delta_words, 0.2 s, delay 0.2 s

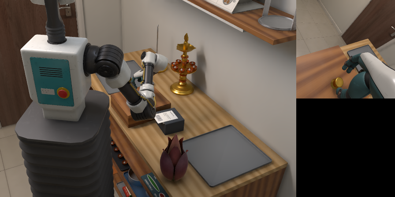R -29 984 1560, -2 100 2, -84 -3 54, 46, tips 15 17 124, 24 78 125, 6 78 125, -10 40 66, -22 39 60. Base. Camera 1924, 1 56 83, 100 -2 0

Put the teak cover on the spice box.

R left 25 up 59 near 36 tipnear 1 tipright 1 open 1t500500500i500500500m500500500r500500500l500501500 B500500500
